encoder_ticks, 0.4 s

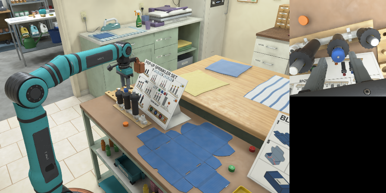R joints 6 -1 96 0 85 16, 647 -63 189, 0 0 -100, 38 92 0, 43. Base. Camera -327 -784 793, 74 45 -49, 50 -87 -4
2118,2038,3135,2049,3017,2234,43,0,0,2048

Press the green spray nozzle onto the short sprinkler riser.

2201,2031,3099,2049,3061,2151,43,0,0,2048
